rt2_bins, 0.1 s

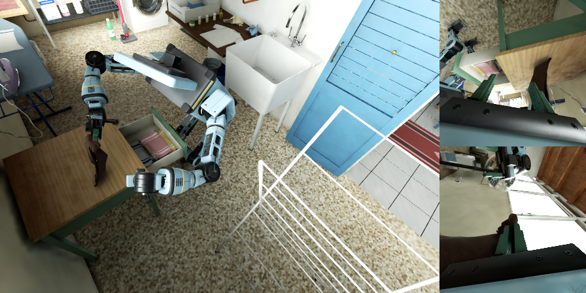R 636 -5 970, 47 86 19, -38 0 92, 8. L 597 239 892, -10 -61 -79, 84 -47 26, 69. Base. Camera 742 760 1806, -48 -34 -81, -68 73 10

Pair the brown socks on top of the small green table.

0 128 128 127 122 116 127 236 128 128 128 128 128 128 96 128 128 128
